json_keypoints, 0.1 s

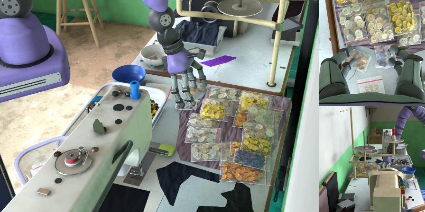R 494 -236 783, 26 -27 -93, -74 -67 -1, 88, tips 18 -52 147, 18 52 147, -18 52 147, -18 -50 147. Camera 6 -1165 1532, 30 74 -60, 91 -41 -5
{"arm": {"points": [463.5, -203.2, 894.2, 534.5, -199.6, 783.5, 454.3, -272.1, 782.4], "thumb": [18.4, -52.2, 146.9], "index": [18.4, 51.9, 146.8], "middle": [-18.4, 52.0, 146.8], "ring": [-18.4, -50.4, 146.6]}}

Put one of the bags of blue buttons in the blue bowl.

{"arm": {"points": [462.1, -204.3, 891.9, 532.8, -201.6, 780.8, 452.0, -273.9, 780.6], "thumb": [18.4, -52.3, 146.9], "index": [18.4, 52.3, 146.7], "middle": [-18.4, 53.6, 146.8], "ring": [-18.4, -54.2, 146.6]}}
